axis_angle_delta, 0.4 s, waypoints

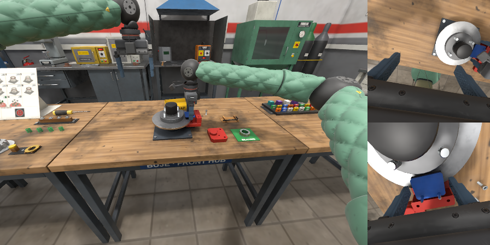R 753 -101 89, 0 0 -100, 100 -1 0, 78. L 750 124 288, 0 0 -100, 0 -100 0, 110. Base. Head -6 31. Camera 153 -9 410, 85 -9 -53, -10 -99 0

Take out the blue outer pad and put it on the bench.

right position: 0.0 0.0 -0.1; rotation: -0.85 0.43 0.31 0.2; gripper: 3.8
left position: 0.0 -0.1 0.0; rotation: -0.14 -0.99 0.03 0.1
base: 0.0 0.0 0.0
